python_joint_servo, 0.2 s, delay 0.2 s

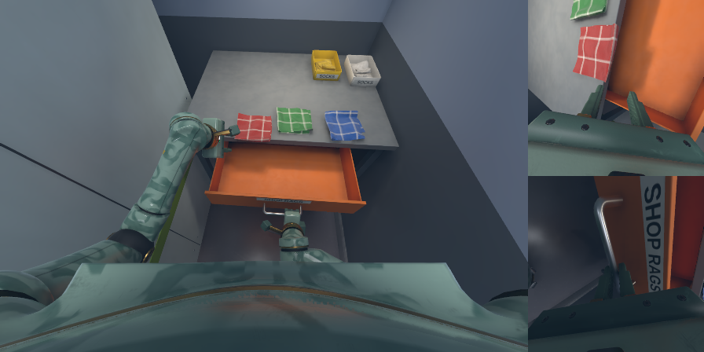R joints 3 20 -59 103 -12 -82 9, 341 -96 704, 68 -7 -73, 73 -5 69, 12. L joints 26 13 -23 107 48 -98 -39, 541 125 886, 55 -25 -80, -81 5 -58, 43. Torso joints 339. Base. Head 0 60. Camera 133 0 1358, 50 0 -87, 0 -100 0
right.servo_j([0.044, 0.349, -1.033, 1.798, -0.216, -1.430, 0.151])
right.gripper.move(0.012)
left.servo_j([0.453, 0.223, -0.410, 1.870, 0.835, -1.705, -0.677])
left.gripper.move(0.043)
torso.move(0.339)
base.move(0.000, 0.000, 0.000)
head.move(-0.001, 1.048)

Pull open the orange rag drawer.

right.servo_j([0.010, 0.356, -1.039, 1.831, -0.208, -1.446, 0.146])
right.gripper.move(0.000)
left.servo_j([0.452, 0.224, -0.409, 1.872, 0.836, -1.706, -0.677])
head.move(-0.003, 1.047)
